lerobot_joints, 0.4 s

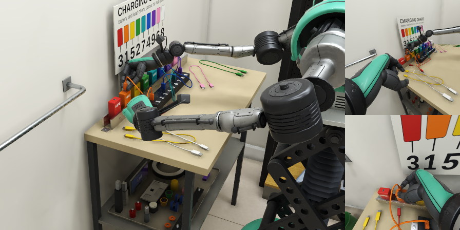R joints 48 5 -38 58 41 -34 43, 673 51 109, 12 72 -69, 99 -11 6, 1, tips 14 35 124, 16 58 126, 7 45 63, -10 43 55, -22 42 50. L joints 32 84 -52 97 164 -40 -70, 454 297 162, 6 -62 -78, -78 45 -42, 14, tips 15 -26 124, 15 -67 126, 6 -44 74, -10 -40 66, -21 -39 60. Torso joints 309. Base. Camera 17 1188 744, 33 -80 -50, -91 -40 4
{"right_j1.pos": 47.5, "right_j2.pos": 5.2, "right_j3.pos": -37.8, "right_j4.pos": 57.8, "right_j5.pos": 40.9, "right_j6.pos": -34.3, "right_j7.pos": 43.2, "right_grip.pos": 1, "right_thumb_x.pos": 13.9, "right_thumb_y.pos": 35.4, "right_thumb_z.pos": 124.3, "right_index_x.pos": 16.5, "right_index_y.pos": 58.0, "right_index_z.pos": 125.6, "right_middle_x.pos": 6.6, "right_middle_y.pos": 44.8, "right_middle_z.pos": 62.8, "right_ring_x.pos": -10.2, "right_ring_y.pos": 42.9, "right_ring_z.pos": 55.3, "right_little_x.pos": -22.3, "right_little_y.pos": 41.9, "right_little_z.pos": 50.3, "left_j1.pos": 31.9, "left_j2.pos": 84.4, "left_j3.pos": -51.8, "left_j4.pos": 96.8, "left_j5.pos": 164.3, "left_j6.pos": -40.4, "left_j7.pos": -70.1, "left_grip.pos": 15, "left_thumb_x.pos": 14.9, "left_thumb_y.pos": -26.2, "left_thumb_z.pos": 124.4, "left_index_x.pos": 15.4, "left_index_y.pos": -67.1, "left_index_z.pos": 125.5, "left_middle_x.pos": 6.1, "left_middle_y.pos": -43.8, "left_middle_z.pos": 74.5, "left_ring_x.pos": -9.7, "left_ring_y.pos": -40.2, "left_ring_z.pos": 66.2, "left_little_x.pos": -20.8, "left_little_y.pos": -39.0, "left_little_z.pos": 59.8, "t1.pos": 308.7, "forward.pos": 0.0, "left.pos": 0.0, "turn_left.pos": 0.0}

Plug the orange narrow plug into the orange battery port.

{"right_j1.pos": 48.0, "right_j2.pos": 5.0, "right_j3.pos": -37.8, "right_j4.pos": 56.7, "right_j5.pos": 41.6, "right_j6.pos": -34.0, "right_j7.pos": 42.5, "right_grip.pos": 0, "right_thumb_x.pos": 17.1, "right_thumb_y.pos": 48.4, "right_thumb_z.pos": 119.9, "right_index_x.pos": 17.3, "right_index_y.pos": 44.7, "right_index_z.pos": 121.5, "right_middle_x.pos": 6.6, "right_middle_y.pos": 44.8, "right_middle_z.pos": 62.9, "right_ring_x.pos": -10.7, "right_ring_y.pos": 42.5, "right_ring_z.pos": 55.6, "right_little_x.pos": -21.7, "right_little_y.pos": 41.9, "right_little_z.pos": 50.8, "left_j1.pos": 31.9, "left_j2.pos": 84.3, "left_j3.pos": -51.8, "left_j4.pos": 96.7, "left_j5.pos": 164.2, "left_j6.pos": -40.5, "left_j7.pos": -70.0, "left_grip.pos": 15, "left_thumb_x.pos": 15.0, "left_thumb_y.pos": -26.2, "left_thumb_z.pos": 124.3, "left_index_x.pos": 15.3, "left_index_y.pos": -67.4, "left_index_z.pos": 125.5, "left_middle_x.pos": 6.5, "left_middle_y.pos": -43.0, "left_middle_z.pos": 74.3, "left_ring_x.pos": -9.7, "left_ring_y.pos": -40.2, "left_ring_z.pos": 66.3, "left_little_x.pos": -20.8, "left_little_y.pos": -38.8, "left_little_z.pos": 60.3, "t1.pos": 308.7, "forward.pos": 0.0, "left.pos": 0.1, "turn_left.pos": 0.0}
